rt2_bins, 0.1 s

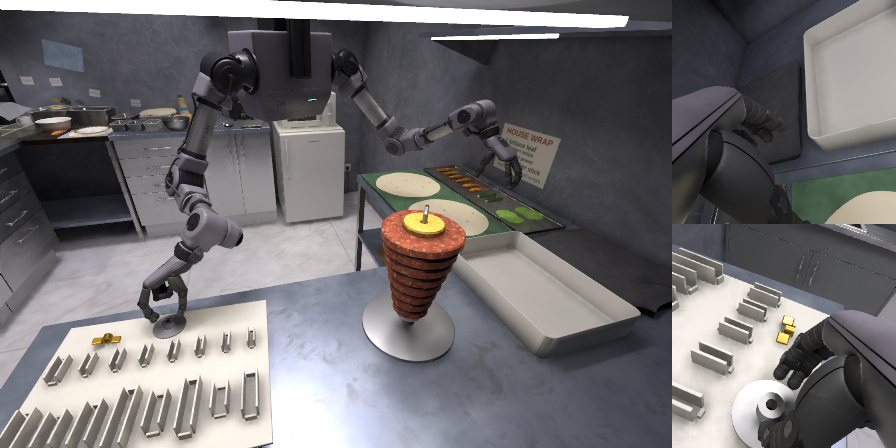R 365 -564 42, 30 -17 -94, -43 -90 2, 39, tips 15 20 124, 23 74 125, 5 74 125, -11 40 66, -27 37 59. L 592 424 207, 0 0 -100, -100 0 0, 96, tips 15 12 123, 26 -105 124, 5 -106 125, -16 -106 122, -40 -102 103. Base. Camera 1020 -592 590, -67 55 -50, 63 78 1

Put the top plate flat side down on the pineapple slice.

0 129 128 124 128 128 128 161 128 130 128 128 126 128 128 126 128 128 128 128 128 128 128 128 128 128 128 128 128 0 128 128 128 128 128 128 128 128 128 128 128 128 128 128 128 128 128 128
